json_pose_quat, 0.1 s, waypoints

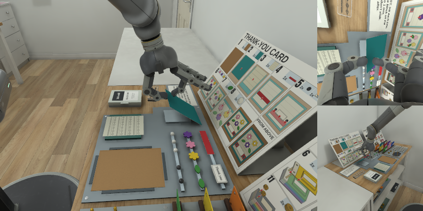R 651 -177 91, 30 -11 -95, 88 -35 32, 11, tips 0 -19 158, 30 123 158, 0 16 160, -30 122 159. Base. Camera 373 -653 436, 37 73 -57, 90 -43 2
{"arm": {"position": [0.651, -0.177, 0.091], "rotation": [0.132, 0.815, 0.556, 0.091], "gripper": 0.011, "thumb": [0.000, -0.019, 0.158], "index": [0.030, 0.123, 0.158], "middle": [0.000, 0.016, 0.160], "ring": [-0.030, 0.122, 0.159]}, "base": [0.000, 0.000, 0.000]}

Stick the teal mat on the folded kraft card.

{"arm": {"position": [0.679, -0.188, 0.120], "rotation": [0.168, 0.809, 0.552, 0.115], "gripper": 0.012, "index": [0.030, 0.124, 0.157], "ring": [-0.030, 0.126, 0.156]}, "base": [0.001, 0.000, 0.000]}
